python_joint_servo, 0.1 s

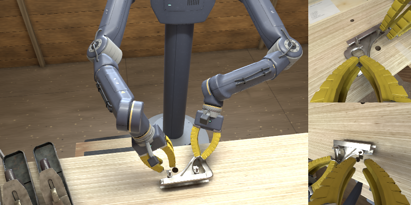R joints 73 16 -56 44 -131 99 -14, 813 -135 57, 10 43 -90, 9 -90 -42, 20. L joints 69 18 -80 84 -163 69 32, 778 -15 34, 66 -27 -70, -38 -93 0, 0. Camera 1345 -196 880, -70 3 -71, 5 100 -1
right.servo_j([1.274, 0.276, -0.972, 0.764, -2.292, 1.732, -0.242])
right.gripper.move(0.020)
left.servo_j([1.203, 0.315, -1.392, 1.470, -2.848, 1.211, 0.558])
left.gripper.move(0.000)

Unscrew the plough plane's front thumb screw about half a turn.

right.servo_j([1.271, 0.271, -0.972, 0.749, -2.291, 1.723, -0.249])
right.gripper.move(0.019)
left.servo_j([1.199, 0.313, -1.393, 1.466, -2.849, 1.208, 0.559])
